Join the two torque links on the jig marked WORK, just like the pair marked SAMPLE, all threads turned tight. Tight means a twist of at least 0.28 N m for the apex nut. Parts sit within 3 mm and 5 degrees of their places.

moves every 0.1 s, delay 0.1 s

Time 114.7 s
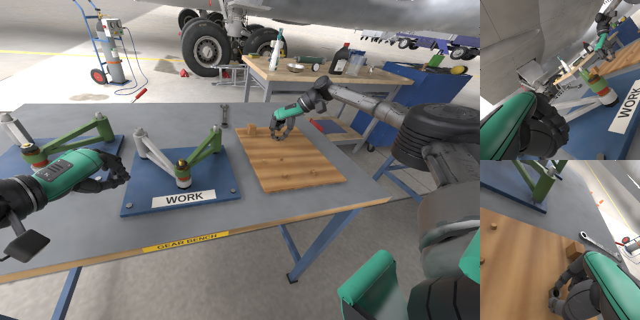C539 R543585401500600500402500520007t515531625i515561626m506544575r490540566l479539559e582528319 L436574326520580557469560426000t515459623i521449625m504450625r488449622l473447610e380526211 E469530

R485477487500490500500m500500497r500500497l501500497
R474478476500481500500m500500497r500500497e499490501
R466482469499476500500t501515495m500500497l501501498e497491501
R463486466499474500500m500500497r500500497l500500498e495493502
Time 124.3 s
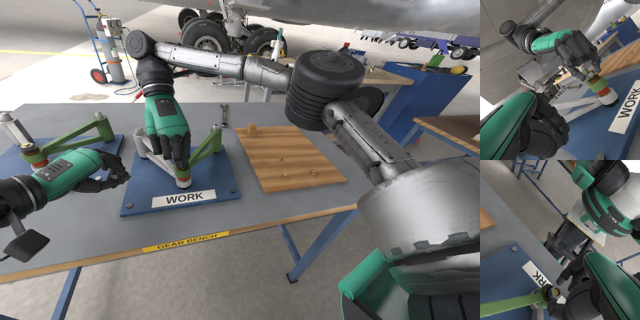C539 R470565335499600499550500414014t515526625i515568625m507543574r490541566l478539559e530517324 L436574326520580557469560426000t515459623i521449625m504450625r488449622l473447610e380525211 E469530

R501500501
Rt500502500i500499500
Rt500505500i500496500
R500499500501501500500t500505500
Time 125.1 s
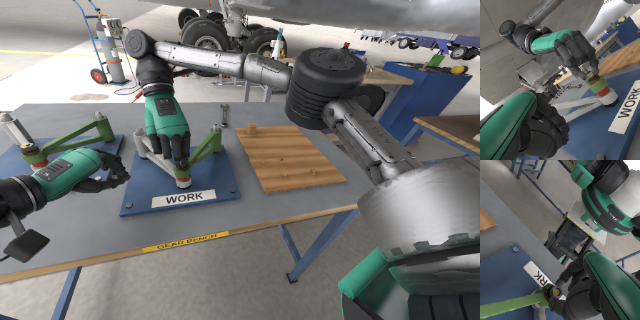C539 R470565335500600501547501411006t515532625i515564626m507543574r490541566l478539559e530516324 L436574326520580557469560426000t515459623i521449625m504450625r488449622l473447610e380525210 E469530

R501500500500539501500t501507498i501493498m500500499r500500499l501500499
R501500499500551500500t502513495i502488495m500500497r500500497l501500497e542499505
R501500499500557500500t502517494i502484494
R500499499500559500500i502486495m500500497r500500497e555494498
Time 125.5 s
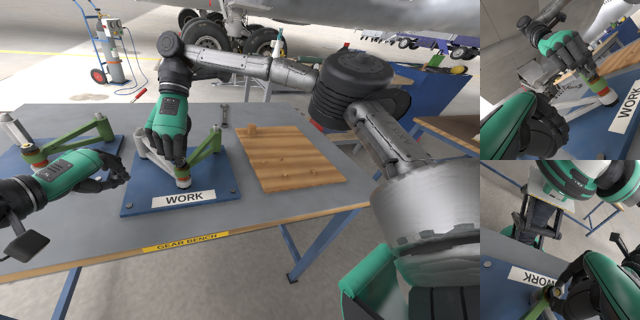C539 R470565335501600501487501401005t514533624i516562625m507544572r490541564l479539558e541517326 L436574326520580557469560426000t515459623i521449625m504450625r488449622l473447610e380526210 E469530

R500499499500559501500i503485496m500500497r500500497l501501497
R500499499500559501500t503516495m500500497e555491487
R500499499500558501500i502485495m500500497r500500497
R500499499500556501500m500500497r500501497l500500498e537485484
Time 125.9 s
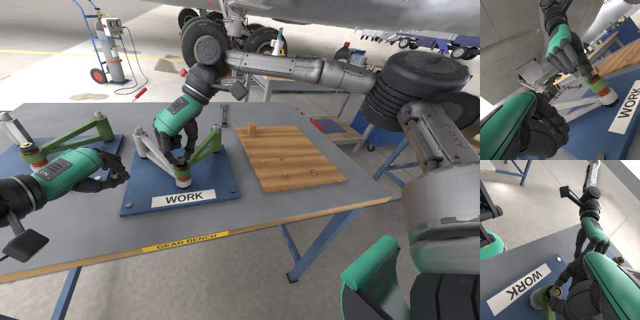C540 R470565335502600500417501444005t514533624i517562626m507544569r490540561l479540554e563514324 L436574326520580557469560427000t515459623i521449625m504450625r488449622l473447610e379525210 E469530

R500499499501551501500
R499499499501546501500m500500497r500501497l500500498
R499499499500543501500e506473486
R500499499500542500500e499474489
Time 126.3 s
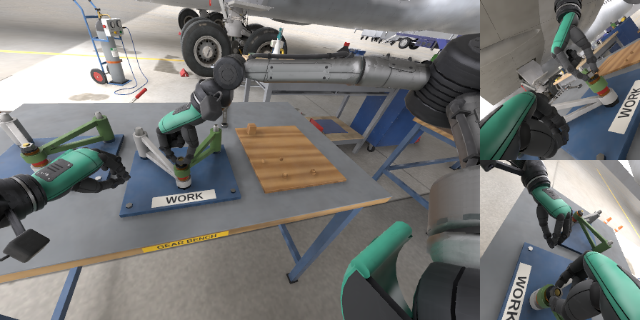C539 R469565334501600499401501513005t515533624i515562625m507544565r490541558l479540552e575507318 L436574326520580557469560426000t515459623i521449625m504450625r488449622l473447610e380525210 E469530

R500499499501541499500m500501498r500501499l500501499e495488497
R499499500501543499500e489502506
R499500500501549500500e478505511
R499499500501556500500
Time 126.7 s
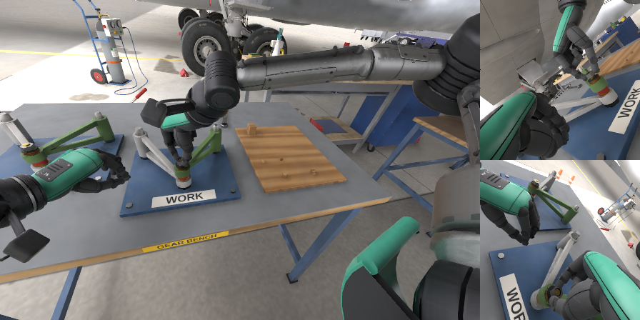C539 R470565334500600499427501568005t515533624i515562625m507545563r490542556l478541551e573502316 L436574326520580557469560426000t515459623i521449625m504450625r488449622l473447610e380525210 E469530

R499499500501559499500e450480504
R499499500500559499500
R499499500500559499500e441485498
R500500500500560498500e441487494
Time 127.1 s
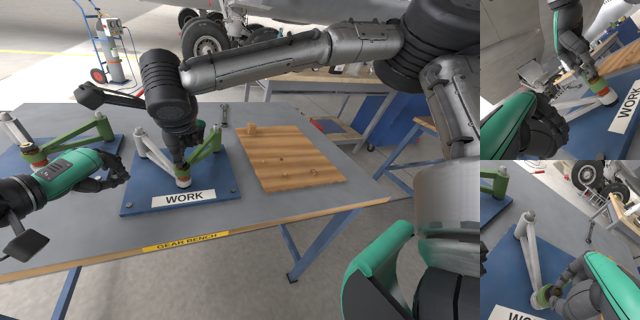C540 R470565335498600499502501600005t515533624i515562625m507545563r490542556l478541551e556497319 L436574326520580557469560426000t515459623i521449625m504450625r488449622l473447610e380525211 E469530

R500500500500560498500e444492492
R500499500500559498500
R500500500500559498500e457504493
R500500500500558499500e463503491
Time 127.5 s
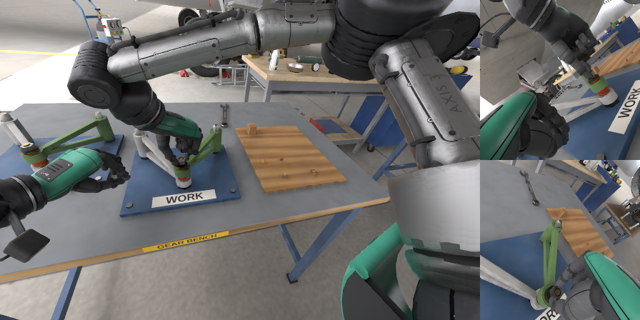C539 R470565335499600500577501564005t515533624i515562625m507545563r490542556l478541551e534494316 L436574326520580557469560426000t515459623i521449625m504450625r488449622l473447610e380525211 E469530

R500499499500550499500
R500499499499539499500
R500500500499522499500
hold
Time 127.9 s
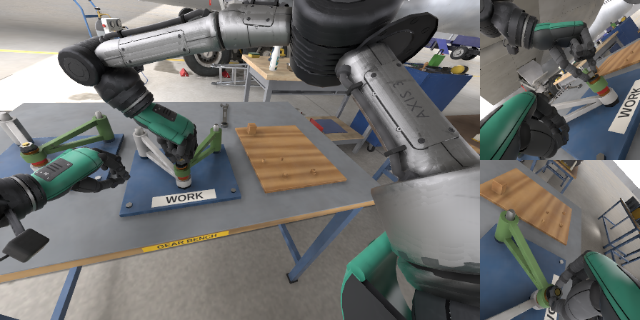C540 R470565335500600500600500504005t515533624i515562625m507545563r490542556l478541551e523497314 L436574326520580557469560426000t515459623i521449625m504450625r488449622l473447610e380525210 E469530

R500499499500501500500
hold
hold
R500499500500498500500t502513496i502489497l500501500
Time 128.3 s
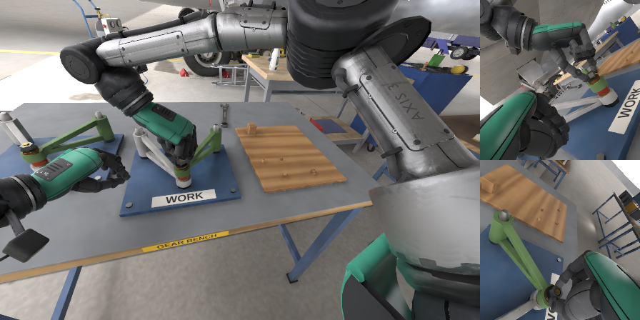C540 R470565335500600500600500501005t515533624i515562625m507545563r490542556l478541551e522498315 L436574326520580557469560426000t515459623i521449625m504450625r488449622l473447610e380525210 E469530

R500499500500495500500t501504499i501496499
R500500500500484500500t500499500i500501500l500499500e504492497
R500500500500472501500t500498500i500501500l500499500
R501499499500457501500i500501500
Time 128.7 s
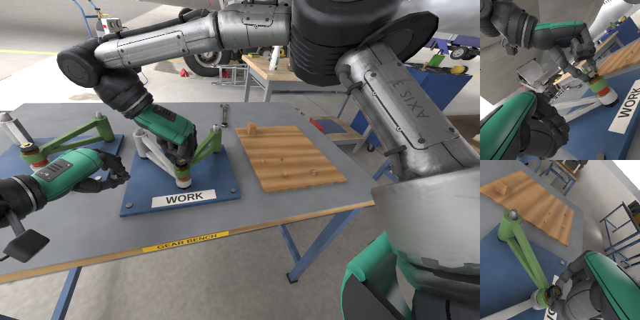C539 R469565335500600500599500517007t516532624i515564626m507545563r490542556l478541551e522497314 L436574326520580557469560426000t515459623i521449625m504450625r488449622l473447610e380525210 E469530

R500499499500446500500t500497500i500502500e527486500
R500499500500441500500t500496500i500503500
R500499499500441500500i500503499e542491502
R500500499500441501500t500497500i500501500m500500502r500499501l501500501
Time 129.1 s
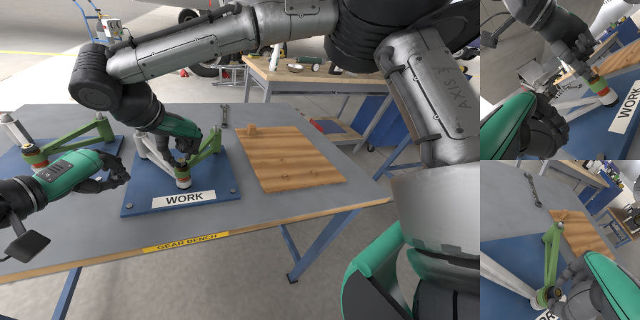C539 R469565335500600499559501581012t516528624i515566626m507545563r490542556l478541551e533492315 L436574326521580557469560426000t515459623i521449625m504450625r488449622l473447610e380526211 E469530

R500500499500440501500m500499506r500499504e554503504
R501499499500440501500l501499505
R501499499501441500500r500499507l500499504e558518503
R502500500500443500500m499500502
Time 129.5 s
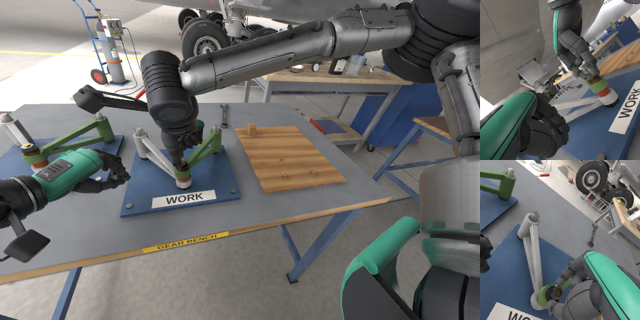C539 R469565335500600499476501597014t515526624i515567626m507544568r490541560l479540554e555493316 L436574326520580557469560426000t515459623i521449625m504450625r488449622l473447610e380526211 E469530

R501500500500445501500m499500502r500499505l500500502e545527500
R501500501500449501500
R501500501500453501500m500500502l500500502
R500500501499455501500m500500502e512532507
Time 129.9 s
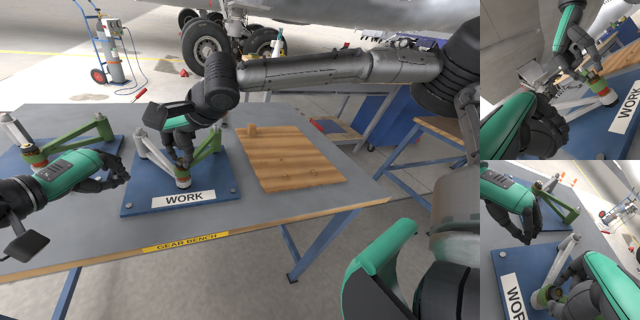C539 R469565334501600501414501552014t515526624i515567626m506543570r491540566l478539557e573503317 L436574326520580557469560426000t515459623i521449625m504450625r488449622l473447610e379525210 E469530

R500500501499455501500m500500502l500500502e504538511
R501500502499455500500m500500502e495542514 Le500499500
R501500502499451500500m500500502l501500502e483538515
R501501501499446500500m500500502
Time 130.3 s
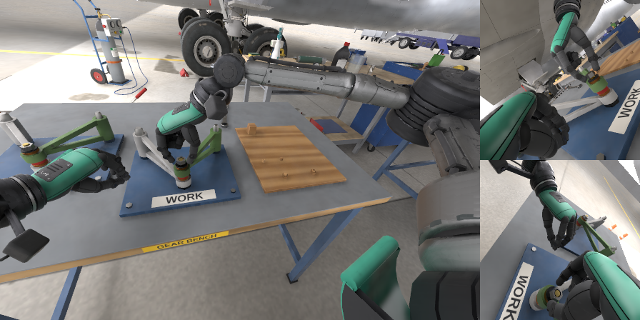C540 R470565334501600501401501488014t516526624i515567626m506543572r490540566l478539559e575517320 L436574326520580557469560426000t515459623i521449625m504450625r488449622l473447610e380525210 E469530

R500501500499441500500
R500500500500440500500
R499500500500439500500e445504509
R500500500500439500500e442495505
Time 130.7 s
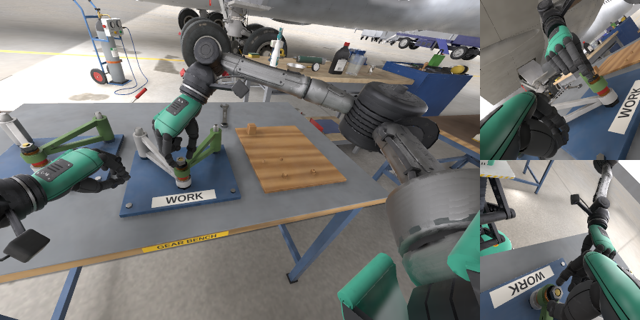C539 R470565335500600501442501418014t516526624i515567626m506543574r490540566l479539560e560526326 L436574326520580557469560426000t515459623i521449625m504450625r488449622l473447610e380525210 E469530

R500499500500439499500
R500500501501440499500e445494496
R499500501501445499500e455479491
R499499500501454499500e465466488
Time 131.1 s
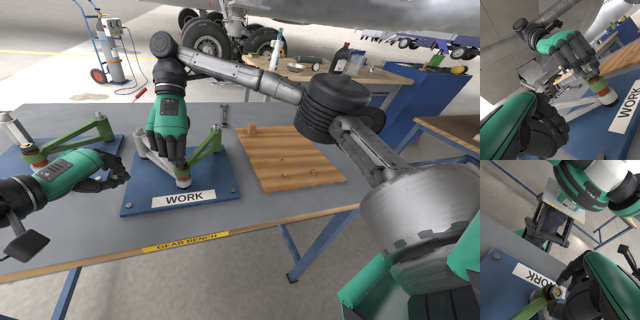C539 R470565335499600500526500403014t516526624i515567626m506543574r490540566l479539560e538525327 L436574326520580557469560426000t515459623i521449625m504450625r488449622l473447610e380525210 E469530

R501498500501469499500e477468489
R501498501501485499500
hold
hold
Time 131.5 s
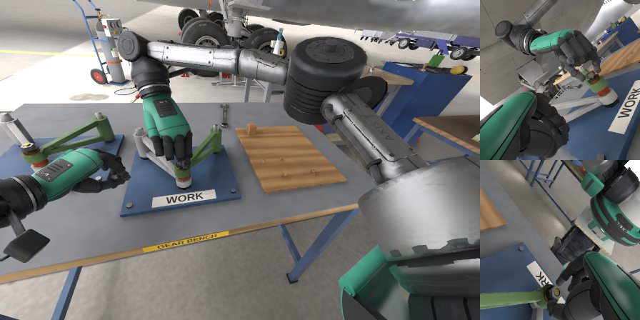C539 R470565335500600500559500420014t516526624i515567626m506543574r490540566l479539560e528514323 L436574326520580557469560426000t515459623i521449625m504450625r488449622l473447610e380525211 E469530

R500500500
Rt500505500i500494500
R500499499500501500500
R500500500500502500500t499505500i500494500
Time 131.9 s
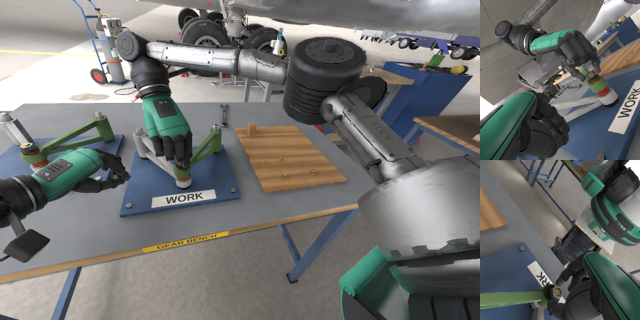C539 R470565335500600501559500419011t516528625i515565626m506543574r490540566l479539560e527514323 L436574326520580557469560426000t515459623i521449625m504450625r488449622l473447610e380525211 E469530

R500500500500503500500t499505500i500498500
R500500500500510500500t500505500
R501500500500521500500t500502499i500495498e513500503
R501500500500536500500t501507498i502488497m500500499r500500499l500500498
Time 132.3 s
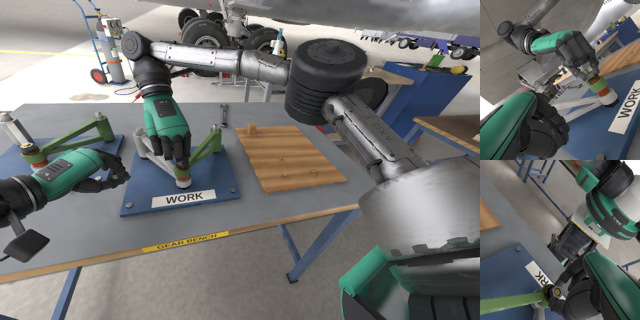C539 R470565335500600500550500413006t515532625i515563626m506543574r490540566l479539560e528514323 L436574326520580557469560426000t515459623i521449625m504450625r488449622l473447610e380525211 E469530

R501500499500549500500t502513495i503483494m500500497r500500497e537499506
R501499499500557501500t503516495i503482494l500500497e548496505
R501499499500560501500m500500497r500500497
R501499499500561501500m500500497r500500497l501500498e557492495
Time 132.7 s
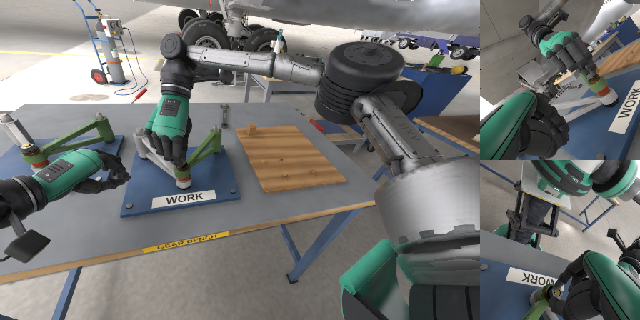C539 R470566335501600501481501402005t514532624i516561626m506543571r491540563l479539557e542513325 L436574326520580557469560426000t515459623i521449625m504450625r488449622l473447610e380525211 E469530

R501499499500561500500t503516495m500500497l501501498 Le499504498
R500499499500560500500m500500497r500500497l501501498
R500500499500558501500e544485483
R500499499500555501500m500500497r499500497l500500498
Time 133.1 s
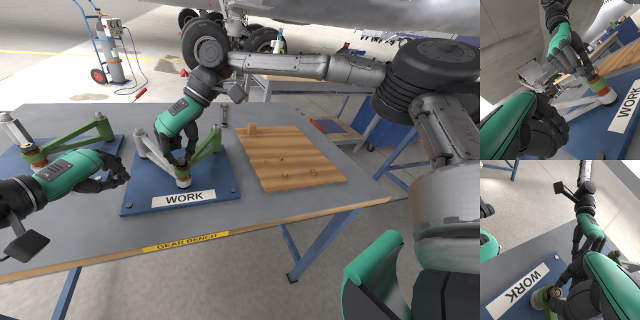C539 R470565334502600500413502451005t514532624i516560625m506544568r491540560l479540555e564510322 L436574326520580557469560426000t515459623i521449625m504450625r488449622l473447610e379526210 E469530

R500499499500549501500e521471480
R500499499501545501500m500500497r499501498l500500498
R500499499501542500500
R500499499501539500500m500501498r500501499l500501498e491469484
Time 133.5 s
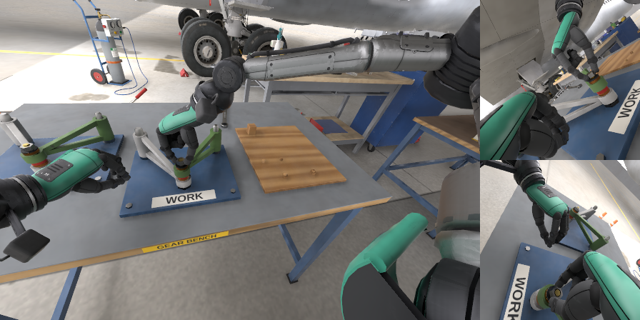C539 R469566334500600499402501519005t514532624i516561625m506544565r490540558l479540553e573498314 L436574326520580557469560426000t515459623i521449625m504450625r488449622l473447610e379526210 E469530

R500500499501538500500e490483492
R500500499500540499500e488496502
R500500500500546499500t504516495m500501499r500501499l500501499e482506511
R500500501501551499500e473511516
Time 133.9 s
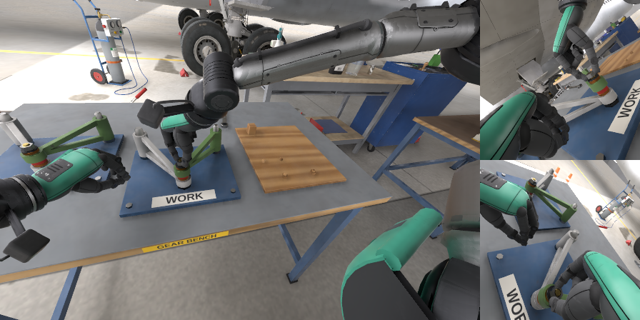C539 R469566334500600498428501570005t514532624i516561626m506545564r490541557l478541551e569490311 L436574326520580557469560426000t515459623i521449625m504450625r488449622l473447610e379526210 E469530

R499499500501556499500e459502512
R499500500501559499500r500502499
R499500500501560499500
R500500499501561499500e442492495
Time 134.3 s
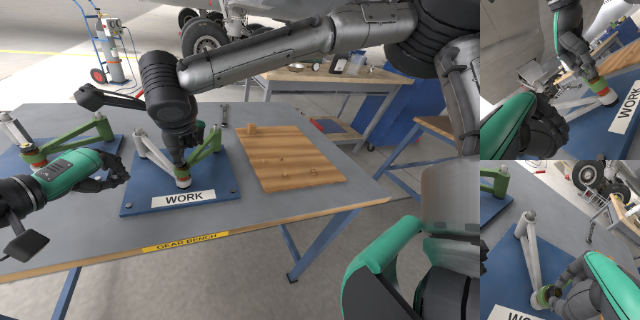C540 R469566335499600499501501600006t515532624i516561625m506545563r490542556l478542551e554491315 L436574326520580557469560426000t515459623i521449625m504450625r488449622l473447610e379526210 E469530

R500500499500561499500
R500500500500560498500e451501492
R500500500500560498500
R500500499500558499500e465512497
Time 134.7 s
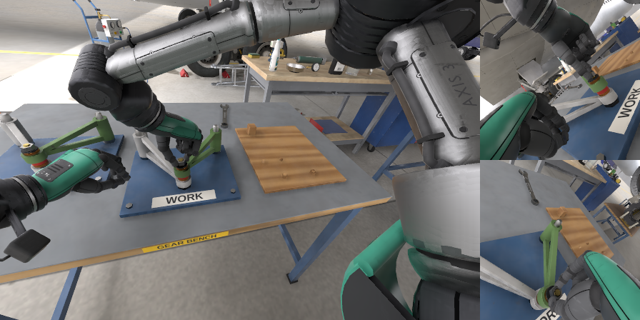C539 R470566335499600500577501563006t516532624i516561625m506545563r490543556l478542551e532490313 L436574326520580557469560426000t515459623i521449625m504450625r488449622l473447610e379526210 E469530

R500500500500550499500
R500499500500538499500
R500500500500521500500
hold
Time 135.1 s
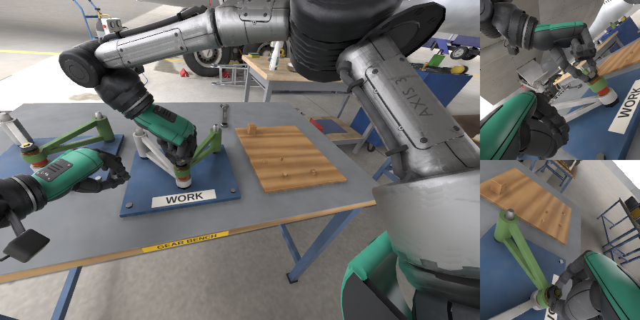C540 R470565335500600501600500503006t516532624i516561625m506545563r490543556l478542551e522495313 L436574326520580557469560426000t515459623i521449625m504450625r488449622l473447610e380526210 E469530

hold
hold
R500500500499498500500t501512497i501489497
R500499500500495500500t500503499i500497499
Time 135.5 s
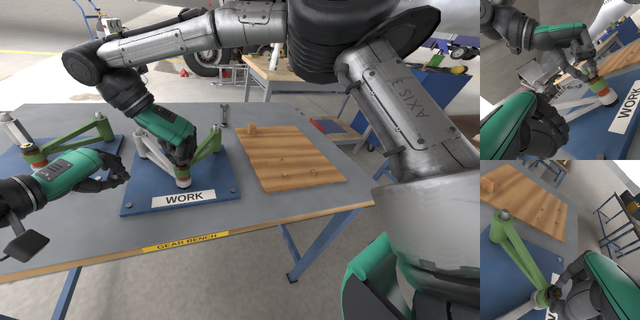C539 R470565335499600500600501501006t516532624i516561625m506545563r490543556l478542551e521496313 L436574326520580557469560426000t515459623i521449625m504450625r488449622l473447610e379526210 E469530

R500500500500485500500t500499500i500501500
R500500499500472500500t500498500i500501500e508490497
R500500499500457500500t500498500i500501500
R500499500500447500500t500497500i500502500e526484498
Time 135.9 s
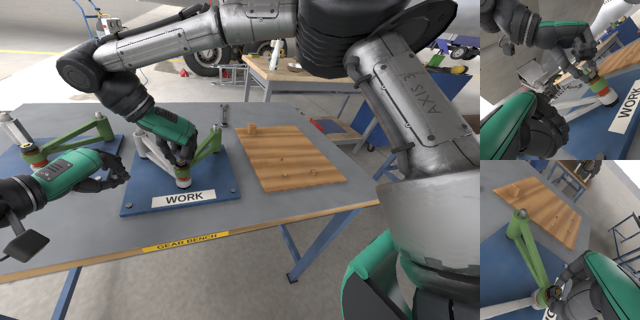C540 R470566335500600500595500530009t516530624i515563626m506545563r490543556l478542551e523494313 L436574326520580557469560426000t515459623i521449625m504450625r488449622l473447610e380526210 E469530

R499499500500442500500t500495500i500504499m500500502r500499502l500499501
R500499499500441501500t499496500i500504499m500498504r500498504l500498504e542489502
R500499499500440501500t499498500i500503500m500498508r500497505l501497504
R501499499500440500500i500501500m500499504r500499506l501498505
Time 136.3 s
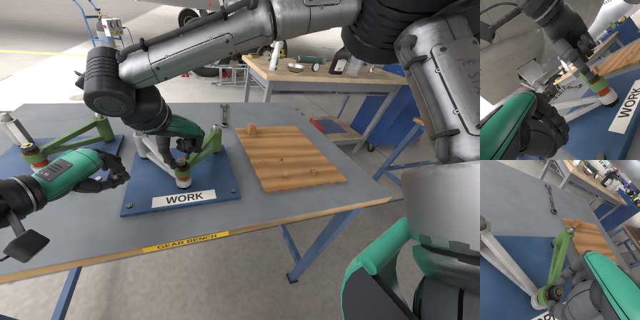C539 R469566335500600499541501591015t515526624i515567625m507544566r490542558l478541553e537489313 L436574326520580557469560426000t515459623i521449625m504450625r488449622l473447610e380526210 E469530

R501500499500441500500m500500502l500500503e560521511
R501500500500441501500i500499500m500500502r500500502l500500503
R501500500500443501500r500500502l500500503
R501499500500445501500r500500502e545527500
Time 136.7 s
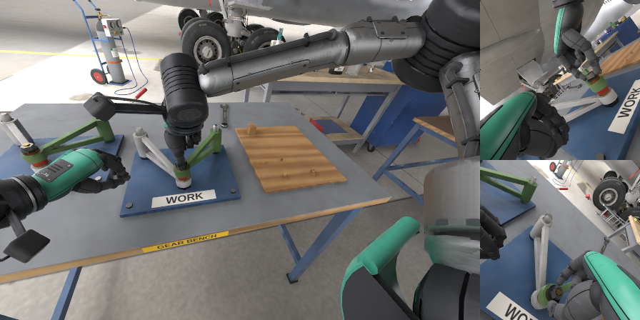C539 R469566334501600499456501590015t515526624i515568625m507543570r490541563l478539557e560495317 L436574326520580557469560426000t515459623i521449625m504450625r488449622l473447610e379526210 E469530

R501499500500449501500m500500502
R501500501500454501500m500500502r500500502
R500500502499456501500m500500502
R500500502499456500500m500500502e504534510
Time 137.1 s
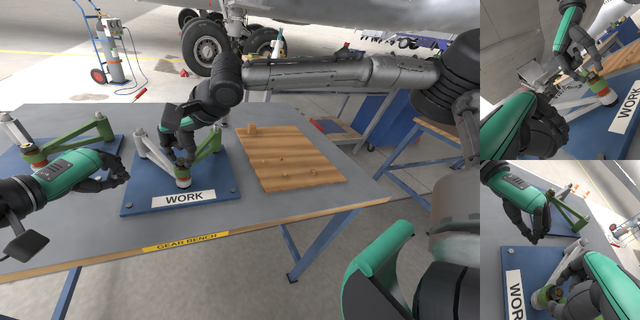C539 R469565334501600501408501539014t515526624i515568626m507543572r490541565l478539559e575506317 L436574326520580557469560426000t515459623i521449625m504450625r488449622l473447610e379526210 E469530

R500500501499455500500e496542514 Le500499500
R502502501499452500500
R502501501499447500500
R500500500500444500500
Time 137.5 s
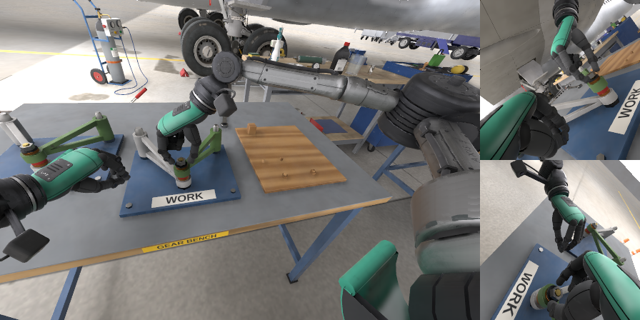C540 R470566334501600500404501472014t515526624i515568626m507543574r490541566l478539559e573519322 L436574326520580557469560426000t515459623i521449625m504450625r488449622l473447610e379526210 E469530

R499499500500441501500
R500500501499440500500
R500500501500440500500e444500506
R500500500500440500500e443494501
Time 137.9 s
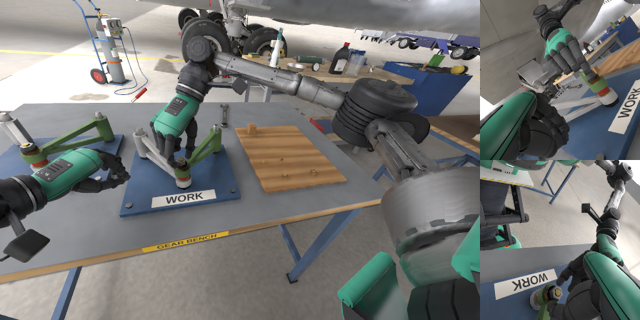C540 R470565335500600500458500409014t515526624i515568626m507543574r490541566l478539559e556525327 L436574326520580557469560426000t515459623i521449625m504450625r488449622l473447610e380526210 E469530

R500500500501440499500
R500500501501444499500e453490493
R499500500501453499500e463476490
R500499501502467499500e476471490
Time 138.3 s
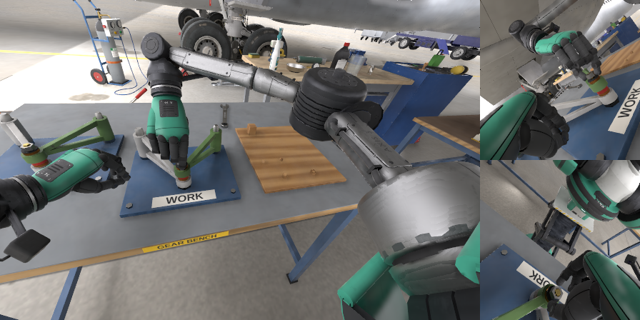C539 R470566335499600499538500407014t515526624i515568626m507543574r490541566l478539559e535523326 L436574326520580557469560426000t515459623i521449625m504450625r488449622l473447610e380526210 E469530

R501499501502484499500
hold
hold
hold
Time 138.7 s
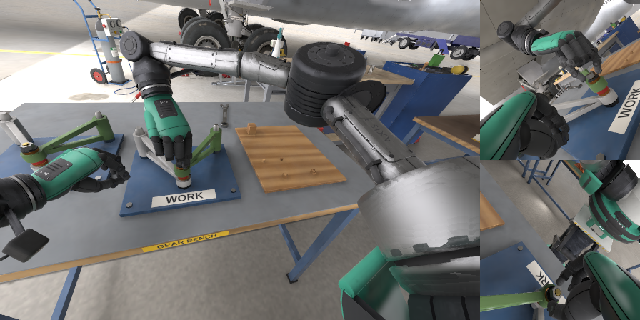C540 R470565335500600500556501417014t515526624i515568626m507543574r490541566l478539559e528515323 L436574326520580557469560426000t515459623i521449625m504450625r488449622l473447610e380525210 E469530

R500499500t500505500i500495500
R500499499500501500500
R500499500499502500500t500505500i500494500
R500499500499505500500t500505500i500494500
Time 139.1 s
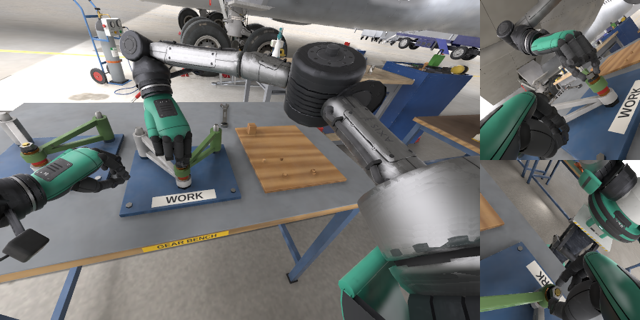C540 R470565335500600500556501417008t515530624i515564626m507543574r490541566l478539559e528515324 L436574326520580557469560426000t515459623i521449625m504450625r488449622l473447610e380525210 E469530

R500500500500515500500t500504500i500499500e509498501
R501500500501528500500t500501500i500497499
R501500499500543500500t501506498i501491497r500500499e530499506
R501500499500553500500t502511496i502485495m500500497r500500497l501500498
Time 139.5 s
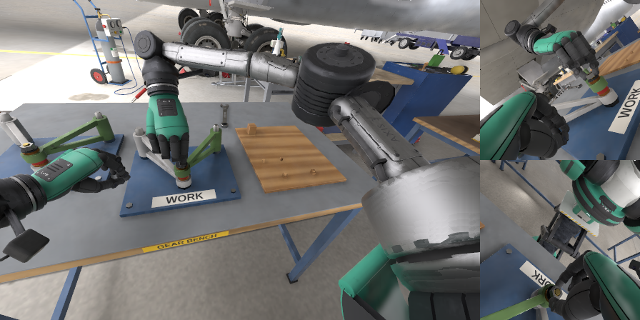C539 R470565335500600501529501404007t514531625i515563626m507543574r490541566l478539559e532515324 L436574326520580557469560426000t515459623i521449625m504450625r488449622l473447610e380526210 E469530

R501500499500559500500t503516494i503482494e552497503
R501499499500560500500m500500497r500500497l501501497
R500499499500560501500i503484495m500500497r500500497e557493494
R500499499500560501500m500500497l500500498
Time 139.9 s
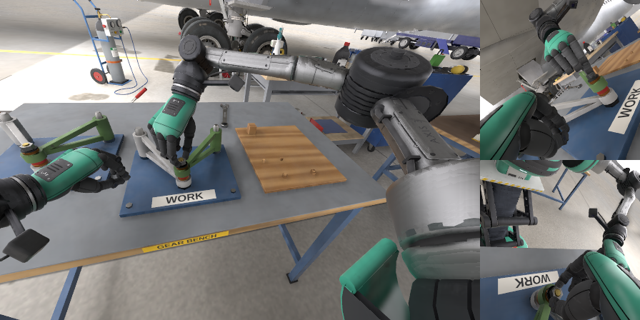C540 R470566334501600501448501414005t515532624i515561625m507543571r490541563l479540557e552514325 L436574326521580557469560426000t515459623i521449625m504450625r488449622l473447610e380526210 E469530

R501499499500559501500m500500497r499500497l500500498e548486484
R500499499500557501500m500500497l500500498
R500499499500551501500m500500497r500500497l500501498e525476482
R500499499501546501500
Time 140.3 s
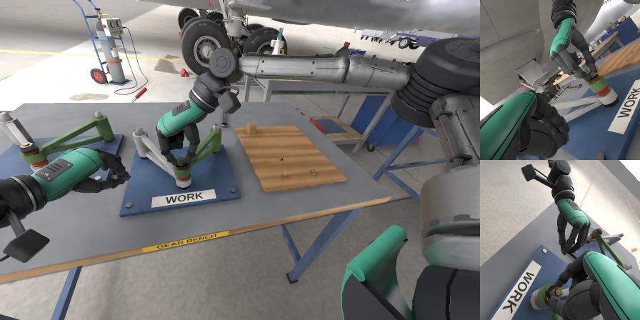C540 R470566334501600499402501481005t515532624i516561626m507543567r490540560l479540554e571509320 L436574326520580557469560426000t515459623i521449625m504450625r488449622l473447610e380525210 E469530

R500499499501543500500m500500497r500501497l500501498
R500499499501541500500e498477489
R500500499501539499500e495491497
R500500499501539499500m500501499r500501499l500501499e491503505
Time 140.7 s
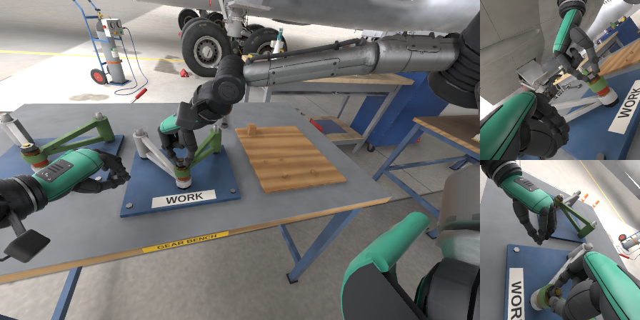C539 R470566334500600499409500541005t514532624i516561626m507543564r490541557l478541552e574498314 L436574326520580557469560426000t515459623i521449625m504450625r488449622l473447610e380526211 E469530

R500500500500546499500e482507511
R499499500500553499500
R499499500501558499500
R499500500502559499500e443478499
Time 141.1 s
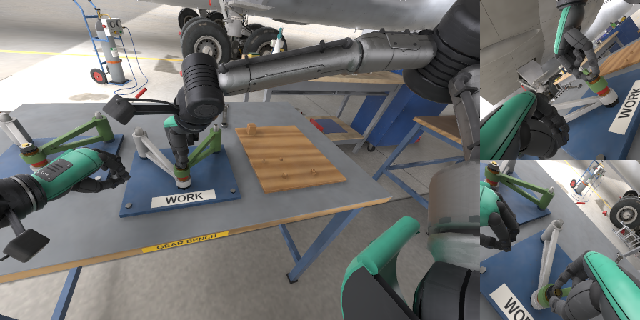C540 R469566334500600498456502590005t514532624i516561626m507544563r490542556l478542551e566498316 L436574326520580557469560426000t515459623i521449625m504450625r488449622l473447610e379525210 E469530

R499500500501560499500t504515495m500501499r499501500
R500499500500560498500e441490495
R500500500500560498500
R500500500500560498500e449498491
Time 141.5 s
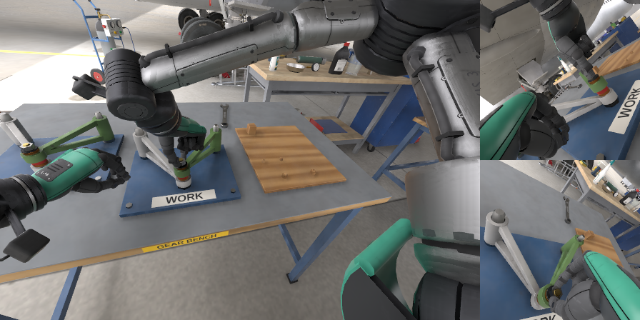C540 R470566335499600499540501592006t515532624i516561626m507545562r490543556l478542551e544492316 L436574326520580557469560426000t515459623i521449625m504450625r488449622l473447610e380525210 E469530

R500500499500560499500
R499499499500559499500
R500500500500551499500e474514500
R500500500500540499500
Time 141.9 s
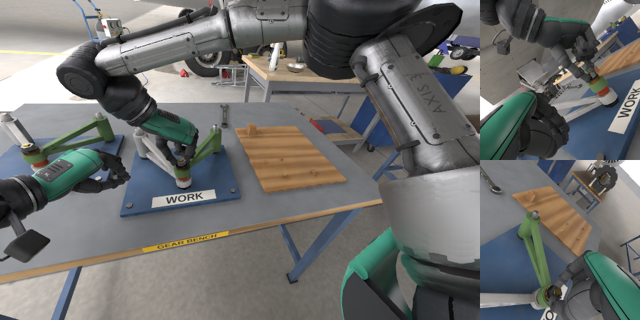C539 R470566335499600500595501530006t516532624i516561626m507545562r489543556l478542551e526494314 L436574326520580557469560426000t515459623i521449625m504450625r488449622l473447610e380525211 E469530

R500500500500524499500
hold
hold
hold
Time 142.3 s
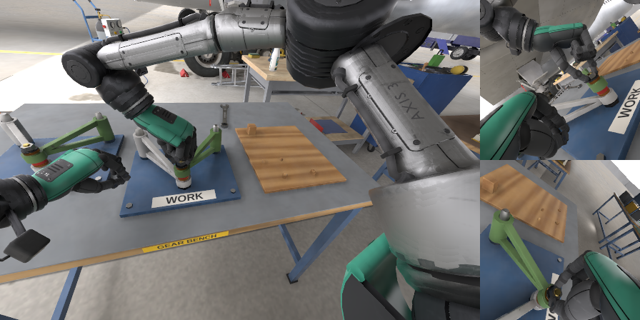C539 R470566335500600501600500501006t516532624i516561626m507545562r489543556l478542551e521497314 L436574326520580557469560426000t515459623i521449625m504450625r488449622l473447610e380525211 E469530

R500499500499499500500t502509498i501491497
R500499500500495500500t500501500i500499500
R500500500500484501500t500499500i500501500
R500500500500472501500t500499500i500501500
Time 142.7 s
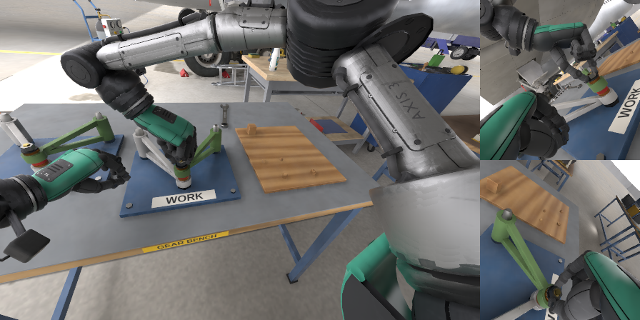C539 R470566335500600500600500507007t516531624i516562626m507545562r489543556l478542551e522497314 L436574326520580557469560426000t515459623i521449625m504450625r488449622l473447610e380525210 E469530

R500500499500457500500t500498500i500502500e516487498
R499499499500446500500t500497500i500502500
R499499499500441500500t500496500i500503500e536485500
R500499500500440501500i500503499
